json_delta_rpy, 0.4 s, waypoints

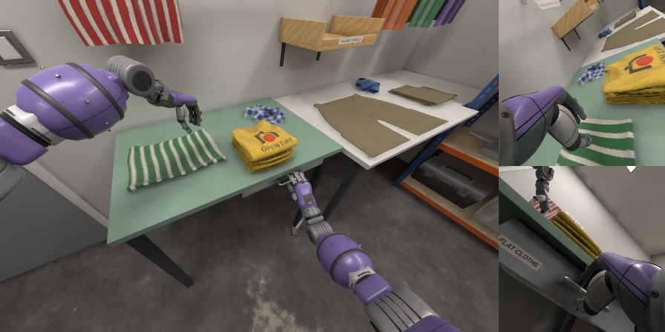R 629 -163 721, 91 29 -31, 29 9 95, 24, tips 15 28 124, 21 67 125, 4 65 125, -13 67 121. L 683 191 947, 8 -4 -100, -90 42 -9, 29, tips 15 -25 124, 21 -69 125, 4 -69 125, -12 -69 122. Base. Head 0 45. Camera 186 0 1249, 71 0 -71, 0 -100 0

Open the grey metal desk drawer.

{"right": {"position": {"x": -0.1, "y": -0.3, "z": -0.3}, "rotation": {"roll": -0.1, "pitch": 0.1, "yaw": 0.0}, "grip": 0.12, "thumb": {"thumb_x": 0.1, "thumb_y": 6.4, "thumb_z": 0.0}, "index": {"index_x": 0.0, "index_y": -6.0, "index_z": 0.0}, "middle": {"middle_x": 0.0, "middle_y": -7.7, "middle_z": 0.1}, "ring": {"ring_x": 0.0, "ring_y": -6.2, "ring_z": 0.0}}, "left": {"position": {"x": 0.3, "y": -0.2, "z": 0.2}, "thumb": {"thumb_x": 0.0, "thumb_y": -0.1, "thumb_z": 0.0}, "index": {"index_x": 0.2, "index_y": -0.4, "index_z": 0.1}, "middle": {"middle_x": 0.0, "middle_y": -0.4, "middle_z": 0.2}, "ring": {"ring_x": 0.0, "ring_y": -0.1, "ring_z": 0.0}}, "base": {"forward": 0.1, "left": 0.0, "turn_left": 0.0}}
